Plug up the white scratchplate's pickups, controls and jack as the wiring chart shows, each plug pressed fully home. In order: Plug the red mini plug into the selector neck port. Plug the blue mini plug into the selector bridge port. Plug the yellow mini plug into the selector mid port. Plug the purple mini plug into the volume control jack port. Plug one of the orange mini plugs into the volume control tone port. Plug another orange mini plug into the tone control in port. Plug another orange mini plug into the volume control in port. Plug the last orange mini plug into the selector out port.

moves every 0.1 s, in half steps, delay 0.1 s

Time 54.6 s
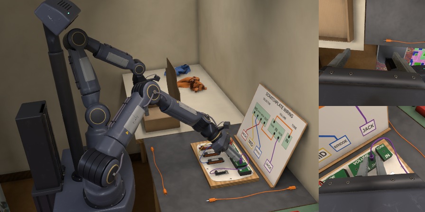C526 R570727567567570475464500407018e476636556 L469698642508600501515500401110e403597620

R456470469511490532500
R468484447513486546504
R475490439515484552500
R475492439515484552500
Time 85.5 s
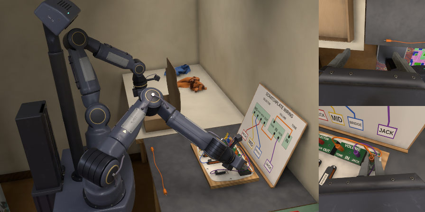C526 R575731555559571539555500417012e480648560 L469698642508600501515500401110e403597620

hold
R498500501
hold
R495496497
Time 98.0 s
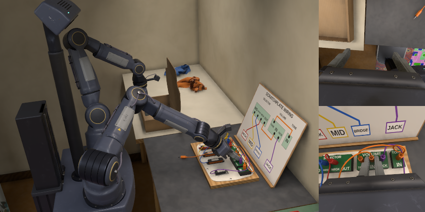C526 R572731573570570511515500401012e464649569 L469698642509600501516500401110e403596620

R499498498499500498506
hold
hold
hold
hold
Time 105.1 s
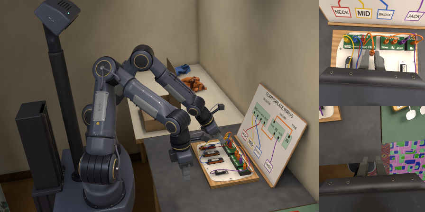C526 R509698502508600501516500401018e447607542 L560720590555584506512500401012e476613589

L541514507503496482500
L522508504504498491500
hold
L498502501
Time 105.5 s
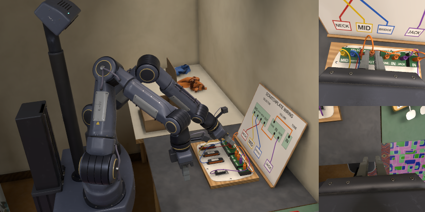C526 R509698502508600501516500401018e447607542 L570723591565575510515500401012e480620577

hold
hold
hold
L496514501499500496500
L496522501500500494500
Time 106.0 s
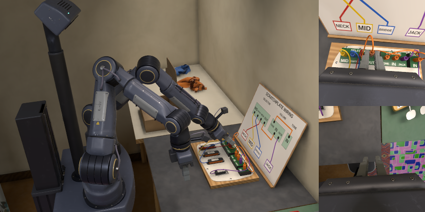C526 R509698502508600501516500401018e447607542 L570723591565575510515500401012e480621576

L498522499500500494500
L499512498
L498510501
L498510501
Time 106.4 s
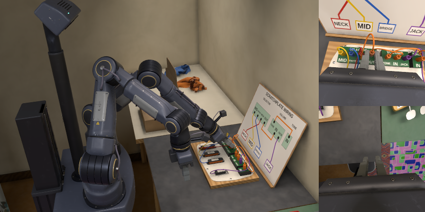C526 R509698502508600501516500401018e447607542 L569727591568573510516500401012e482624572

L498510499
L498512499
L498512499501500502500
L498514501
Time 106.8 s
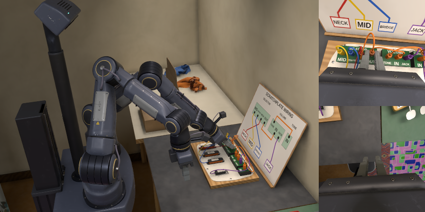C526 R509698502508600501516500401018e447607542 L569728591568572510516500401012e482625571

hold
hold
L498506501
hold
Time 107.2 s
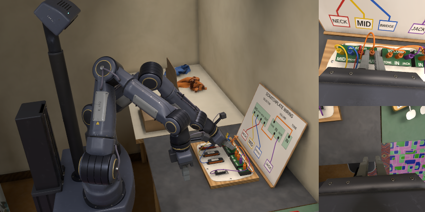C526 R509698502508600501516500401018e447607542 L569729591568573510515500401012e483626571

hold
L496506501
L496512499501500502500
L494516500
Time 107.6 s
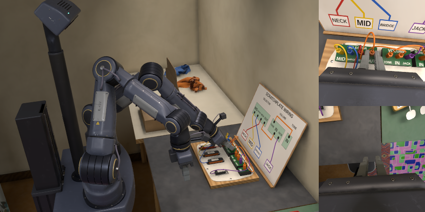C526 R509698502508600501516500401018e447607542 L569730591568573510515500401012e483626571

L494520500499500504500
L494522500
L494524500
hold
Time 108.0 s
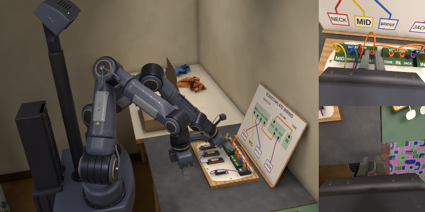C526 R509698502508600501516500401018e447607542 L569731591568573510515500401012e484627570

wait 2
L494512500
L496508501501500502500
L498504501500500500500
L498500501499500498500
hold
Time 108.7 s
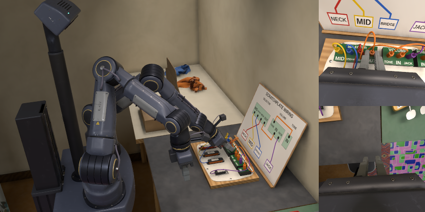C526 R509698502508600501516500401018e447607542 L569731591568573510515500401012e484627570

hold
hold
L498498501
hold
hold
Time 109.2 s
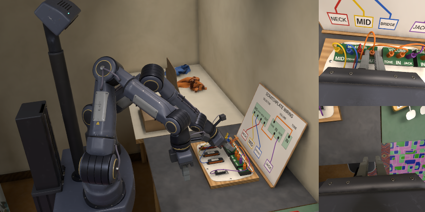C526 R509698502508600501516500401018e447607542 L569731591568572510515499401012e484627570

L500498500502500499510
L500498500502500499506
hold
L498500501499500498500
L491494498
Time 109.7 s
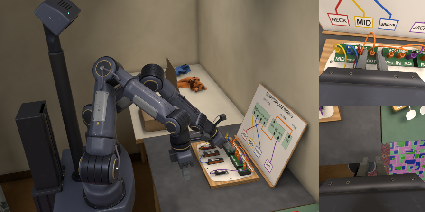C526 R509698502508600501516500401018e447607542 L569731591568572511515500401022e483627570

L478482496
L465466493500500500504
L452452493
L448444492500500500521
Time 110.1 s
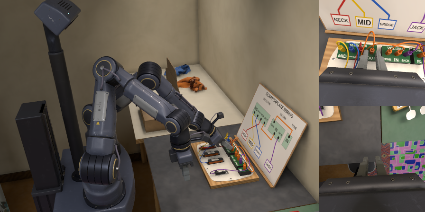C526 R509698502508600501516500401018e447607542 L566727590569572510515500401018e480623569

L450440491
L459448495500500500532
L470462496
L481478497
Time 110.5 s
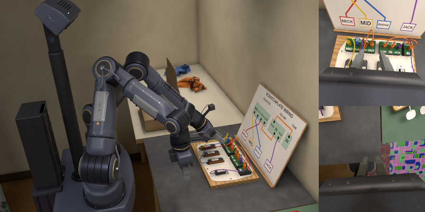C526 R509698502508600501516500401018e447607542 L556715589569572510515499401047e469612569

L491490498
hold
L500502500
hold
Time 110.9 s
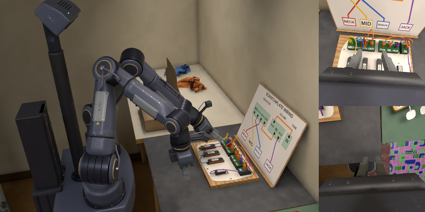C526 R509698502508600501516500401018e447607542 L554712589569572510515499401050e465610570

hold
L490490503
L481476507
L472462512
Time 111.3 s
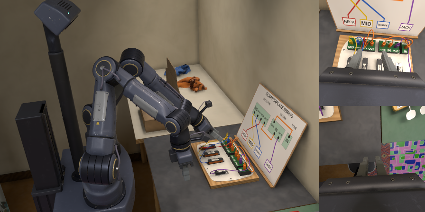C526 R509698502508600501516500401018e447607542 L553711589569572510515499401050e465609570

L466456514
L463456515
L464456514
L474466509
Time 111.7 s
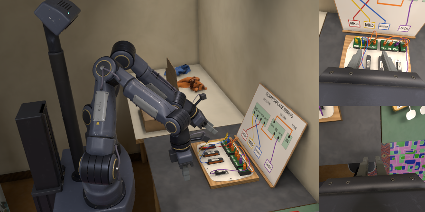C526 R509698502508600501516500401018e447607542 L547703592569572510515499401050e456602575

L481476507
L488490503
hold
hold
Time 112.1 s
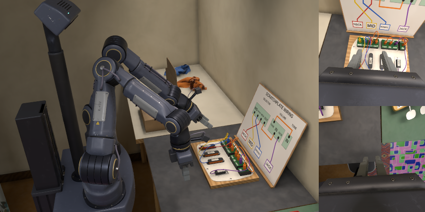C526 R509698502508600501516500401018e447607542 L543697593569572510515499401050e450598579

L500502500
hold
hold
hold
